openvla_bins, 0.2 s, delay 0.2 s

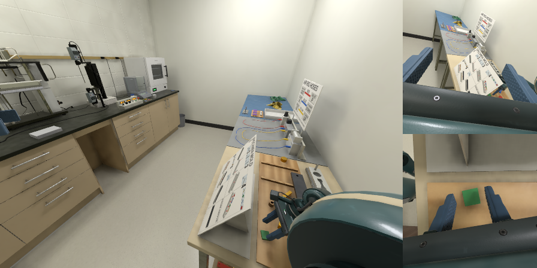R 246 345 491, -45 75 49, 17 -47 87, 46. L -301 -19 200, 67 -30 68, 74 21 -64, 110. Base. Camera 598, 0 -87 -49

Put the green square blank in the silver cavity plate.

127 136 132 128 129 126 107 128 128 128 128 128 128 255 128 128 128
